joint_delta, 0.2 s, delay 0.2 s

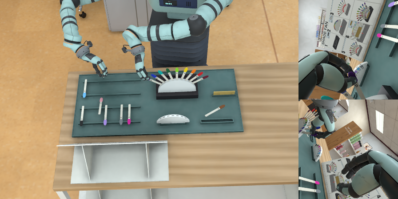R joints 41 81 -28 98 146 -43 -56, 558 -287 189, 42 36 -83, 36 77 52, 19, tips 13 24 104, 20 55 105, 5 55 105. L joints 109 3 -87 73 101 -136 137, 514 -92 146, 17 49 -85, -97 -6 -23, 0, tips 14 -37 102, 19 -49 103, 3 -46 102. Torso joints 215. Base. Camera 1625 192 1605, -56 -14 -82, -17 98 -6

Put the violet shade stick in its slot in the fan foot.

Rt500500500i499500500m500501500 L494513490524502500515501t500494498i500503499m500502499 B500500500
